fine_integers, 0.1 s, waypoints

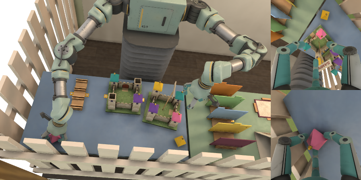R 658 -460 34, 20 -30 -93, -52 78 -36, 50, tips 0 -32 145, 31 15 146, -30 15 146. L 505 197 287, 0 0 -100, 92 -39 -1, 68, tips 0 42 147, 36 -21 147, -36 -21 147. Base. Camera 952 -149 1129, -49 8 -87, -4 99 11
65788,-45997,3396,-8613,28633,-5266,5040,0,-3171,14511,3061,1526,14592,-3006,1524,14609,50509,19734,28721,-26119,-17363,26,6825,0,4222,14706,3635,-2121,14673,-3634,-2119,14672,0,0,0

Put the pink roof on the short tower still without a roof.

65718,-45830,7191,-8726,28569,-5271,3594,0,-3229,14500,2562,1468,14490,-2508,1497,14502,50468,19733,28753,-26241,-17199,0,6887,0,4257,14644,3691,-2155,14675,-3692,-2154,14674,8,-16,-4
